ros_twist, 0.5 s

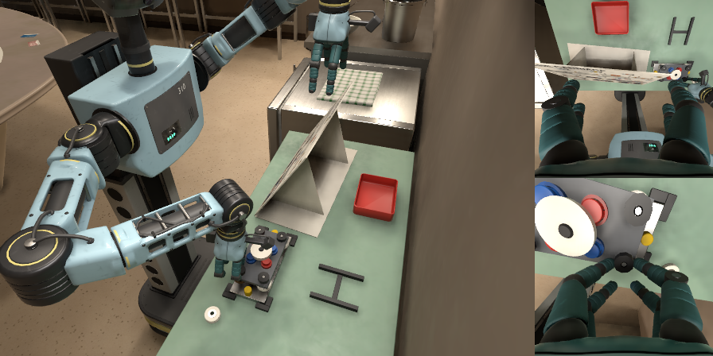R 370 -242 62, -10 -2 -99, 23 -97 0, 22, tips 19 -19 132, 19 20 132, -19 17 131, -19 -17 131. L 491 88 402, 0 0 -100, 0 -100 0, 112, tips 19 66 131, 19 -66 131, -19 -66 131, -19 66 131. Base. Camera 637 -611 729, -30 68 -67, 93 37 -5

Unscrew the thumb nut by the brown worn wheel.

right_twist: {linear: {x: 0.007, y: -0.014, z: 0.000}, angular: {x: 0.00, y: 0.00, z: 0.81}}
right_gripper: {position: 0.003}
right_thumb: {thumb_x: 0.000, thumb_y: 0.059, thumb_z: -0.033}
right_index: {index_x: 0.000, index_y: -0.075, index_z: -0.051}
right_middle: {middle_x: 0.000, middle_y: -0.070, middle_z: -0.046}
right_ring: {ring_x: 0.000, ring_y: 0.069, ring_z: -0.046}
left_twist: {linear: {x: 0.000, y: 0.000, z: 0.000}, angular: {x: 0.00, y: 0.00, z: 0.00}}
left_gripper: {position: 0.112}
left_thumb: {thumb_x: 0.000, thumb_y: 0.000, thumb_z: 0.000}
left_index: {index_x: 0.000, index_y: 0.000, index_z: 0.000}
left_middle: {middle_x: 0.000, middle_y: 0.000, middle_z: 0.000}
left_ring: {ring_x: 0.000, ring_y: 0.000, ring_z: 0.000}
cmd_vel: {linear: {x: 0.000, y: 0.000}, angular: {z: 0.000}}
